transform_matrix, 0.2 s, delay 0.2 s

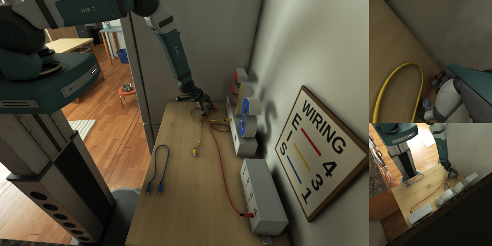R 585 320 3, 35 -20 -91, 49 87 -1, 21, tips 16 23 106, 16 74 108, 7 43 74. Base. Camera 503 -454 541, -5 78 -62, 100 5 -3
matrix: -0.797 0.492 0.349 0.585 0.448 0.870 -0.204 0.320 -0.404 -0.006 -0.915 0.003; gripper: 0.021; thumb: 0.016 0.023 0.106; index: 0.016 0.074 0.108; middle: 0.007 0.043 0.074
base: 0.000 0.000 0.000

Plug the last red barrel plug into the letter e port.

matrix: -0.798 0.491 0.349 0.585 0.448 0.871 -0.203 0.321 -0.404 -0.006 -0.915 0.014; gripper: 0.024; thumb: 0.016 0.021 0.107; index: 0.016 0.076 0.108; middle: 0.006 0.043 0.075
